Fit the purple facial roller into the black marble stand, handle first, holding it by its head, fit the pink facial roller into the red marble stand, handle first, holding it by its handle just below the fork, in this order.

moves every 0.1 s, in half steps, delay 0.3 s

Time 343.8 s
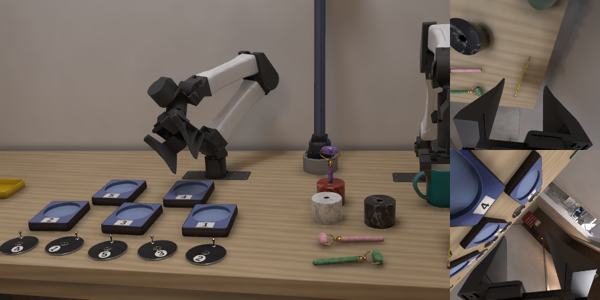C517 R466612589497541409580446473075 L609614526500600500597500477075

hold
R507498492501494503500
R517494478502486505500
R532486454502472511500
R547478430504458517500
R568476416504444523500
R585480416503436527474
R601482429500430528500
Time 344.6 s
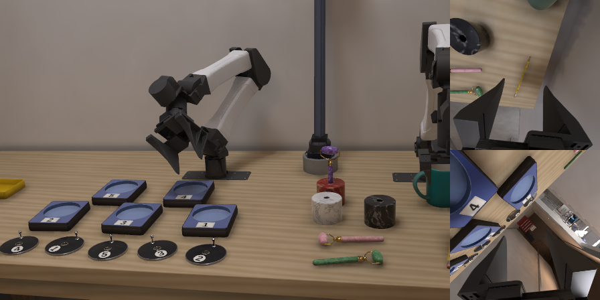C517 R471610581509543410586451485075 L609614526500600500597500477075

R612482446498430527500
R623482467497430526500
R632482485496430528500
R638484509494430528500
R639486533490432526500
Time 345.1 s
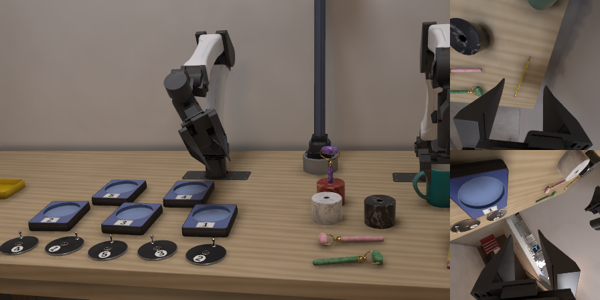C517 R496605566545548425589471535049 L609614526500600500597500477075

R635490555490436522500
R635492568488440521500
R626496573489446519500
R612502572488454515500
R589510554491464512500
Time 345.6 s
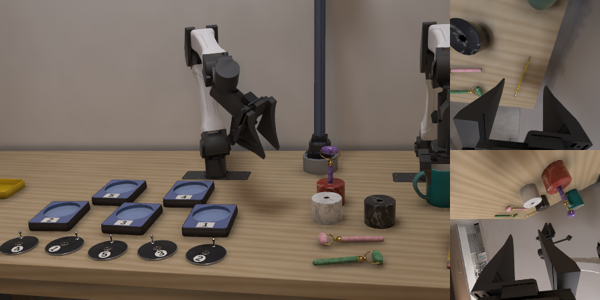C517 R528601573569554452561490578049 L609614526500600500597500477075

R564514528493478506500
R540512507
hold
R507502498
hold
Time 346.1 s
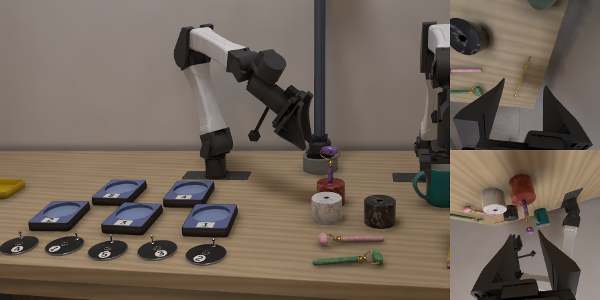C517 R548603584575557467540500592049 L609614526500600500597500477075

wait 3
R515508493
R531514486498500499500
R548520481497498497500
R555520478496498494500
R553518479
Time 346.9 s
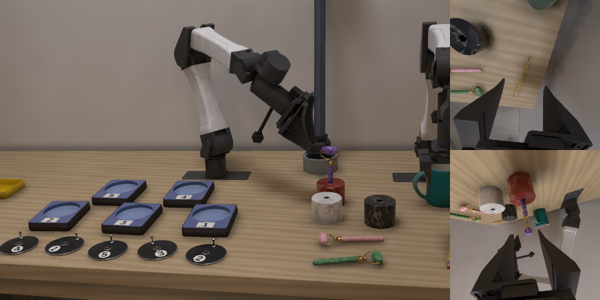C517 R550604583575557468539500592049 L609614526500600500597500477075

R539514482497500497500
R523508489499500497500
hold
hold
R503498499500502500460
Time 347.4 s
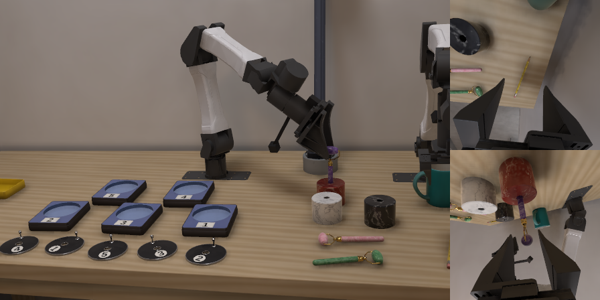C517 R561608579578554468538501593049 L609614526500600500597500477075

R503498499500502500460
R501498498500500500460
R501500498501500498479
R502498501
R502482501
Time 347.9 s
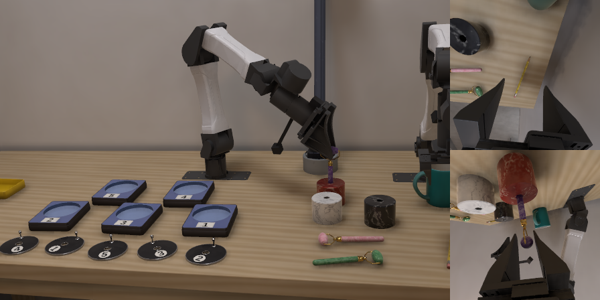C517 R561609579578554468538501593020 L609614526500600500597500477075

R500464500500500500500
R502440501
R500428500
R500428500
R500442500
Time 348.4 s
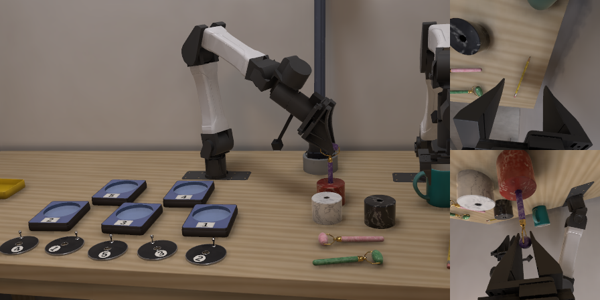C517 R561603579577555468538501593020 L609614526500600500597500477075

R500464500
hold
R500492500
hold
R503494497
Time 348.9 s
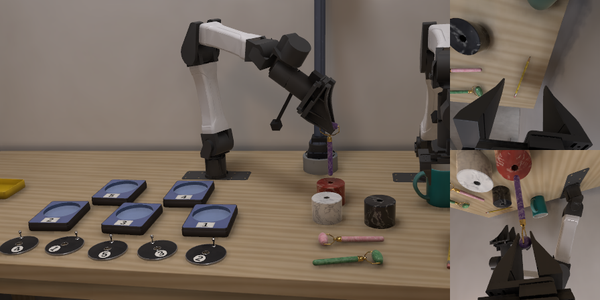C517 R561593579577555468538501593020 L609614526500600500597500477075

R509494486501504498500
R519496473500508500500
R533496451500516500500
R548494428500524500500
R563490411498530499500
R571488401498534499500
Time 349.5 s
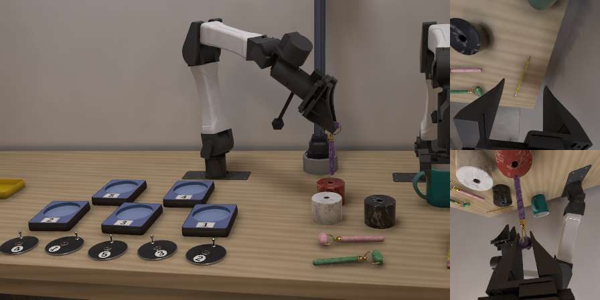C517 R564592574575555465542501591020 L609614526500600500597500477075

R569492400498534499500
R561498412498530499500
R547510432498522499500
R529516455501514498500
R515514478501508498500
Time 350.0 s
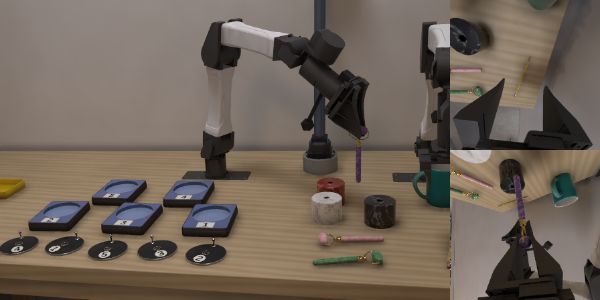C517 R577591555565555448561501579020 L609614526500600500597500477075

hold
R505496493
hold
hold
hold
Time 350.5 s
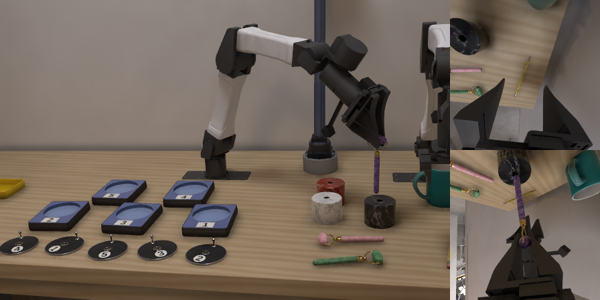C517 R582594548561556443568501574020 L609614526500600500597500477075

hold
R507506488497502497500
R509512482495502496500
R508512484
R504504491497500497500
R502498494
hold
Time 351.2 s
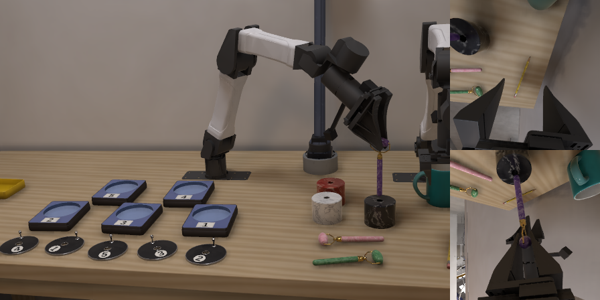C517 R583596546561555443568501573020 L609614526500600500597500477075

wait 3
R501500496
R501506496
R501516496
R501526496
R504534495
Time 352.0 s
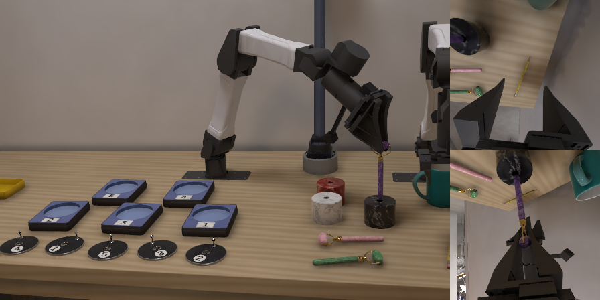C517 R583597546561554442568501573020 L609614526500600500597500477075

R504540495
R506540496
R504534495
R504520495
hold
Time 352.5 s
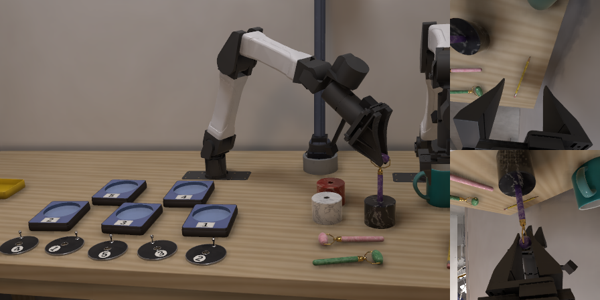C517 R583606545561554442568501573020 L609614526500600500597500477075

hold
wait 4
R503500497498500499530
hold
hold
hold
